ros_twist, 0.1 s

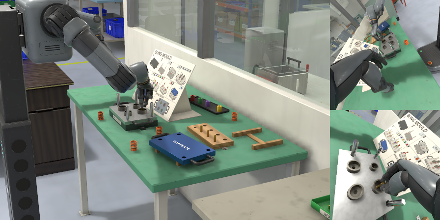R 487 39 91, -4 4 -100, 67 75 0, 0, tips 16 36 123, 24 55 125, 6 48 122, -14 43 57. L 416 421 192, 0 0 -100, -27 96 0, 61, tips 17 -8 124, 27 -85 125, 6 -86 125, -13 -40 67. Base. Camera -330 -2001 828, 39 86 -33, 91 -42 -1

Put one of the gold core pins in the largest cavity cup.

right_twist: {linear: {x: -0.002, y: 0.006, z: -0.024}, angular: {x: 0.00, y: 0.00, z: 0.00}}
right_gripper: {position: 0.000}
right_thumb: {thumb_x: 0.000, thumb_y: 0.000, thumb_z: 0.000}
right_index: {index_x: 0.000, index_y: 0.000, index_z: 0.000}
right_middle: {middle_x: 0.000, middle_y: 0.000, middle_z: 0.000}
right_ring: {ring_x: 0.000, ring_y: 0.000, ring_z: 0.000}
left_twist: {linear: {x: 0.000, y: 0.000, z: 0.000}, angular: {x: 0.00, y: 0.00, z: 0.00}}
left_gripper: {position: 0.061}
left_thumb: {thumb_x: 0.000, thumb_y: 0.000, thumb_z: 0.000}
left_index: {index_x: 0.000, index_y: 0.000, index_z: 0.000}
left_middle: {middle_x: 0.000, middle_y: 0.000, middle_z: 0.000}
left_ring: {ring_x: 0.000, ring_y: 0.000, ring_z: 0.000}
cmd_vel: {linear: {x: 0.000, y: 0.000}, angular: {z: 0.00}}
